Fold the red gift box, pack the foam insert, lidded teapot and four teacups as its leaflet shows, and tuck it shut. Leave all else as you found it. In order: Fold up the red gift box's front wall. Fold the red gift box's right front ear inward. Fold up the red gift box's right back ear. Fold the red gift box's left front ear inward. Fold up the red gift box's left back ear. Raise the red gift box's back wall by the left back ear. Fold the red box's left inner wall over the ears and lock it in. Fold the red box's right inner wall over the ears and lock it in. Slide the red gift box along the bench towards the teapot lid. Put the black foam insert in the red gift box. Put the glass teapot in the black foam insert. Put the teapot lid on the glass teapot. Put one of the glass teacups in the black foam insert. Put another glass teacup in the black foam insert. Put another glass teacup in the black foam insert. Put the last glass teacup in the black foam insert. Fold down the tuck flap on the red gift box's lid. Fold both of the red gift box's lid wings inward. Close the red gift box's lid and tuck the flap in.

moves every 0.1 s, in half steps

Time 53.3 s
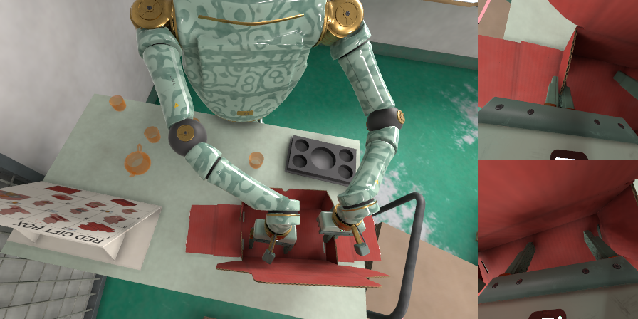C565 R529694265496595470401500512096e473627321 L575691273499596473400499503002e611643349

L505542512520498499500
L505546512520498499500
L505534507
hold
L506522500511498499500
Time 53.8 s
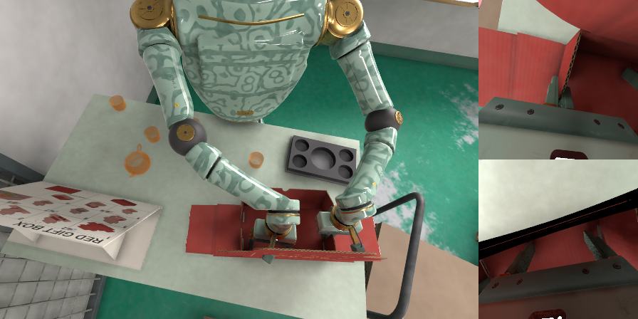C565 R529694265496595470401500512096e473627321 L575694275499598478400500502003e610643349

hold
hold
R494514495
R494500495
R496476496501500499500
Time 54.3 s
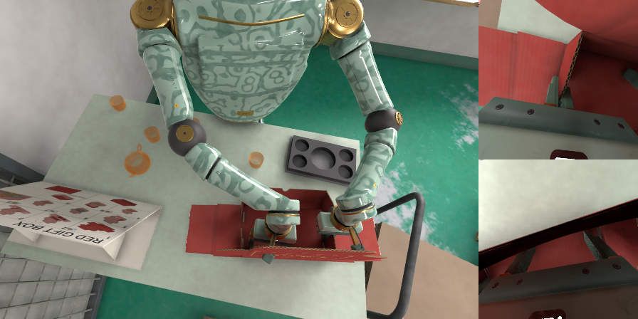C565 R529694265496595471401500513096e472627320 L575695275499598479400500502003e610643349

R499450499501496499500
R503428503500492500500
R504418504500490500500e481454483
R504414504500490500500
R499418507500490500500
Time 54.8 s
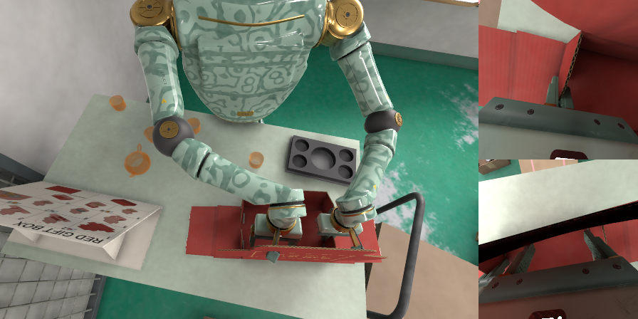C565 R529676266499595470400500506096e466617316 L575695274500598480400500502002e610643349

R478446525499494501500
R452478548496498502484
R433494567493500502500
R428496573493500502469
R431498570493500502500
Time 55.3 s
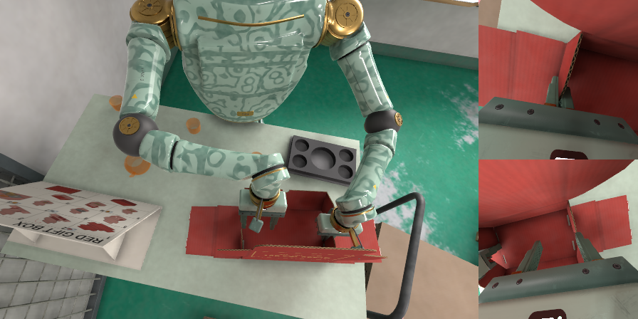C565 R517667279499593464400500503060e447612313 L575695274500598480400500502002e610643349

R439502561496500502496
R461524541
R487546523
R499560513501500501500
R502560510
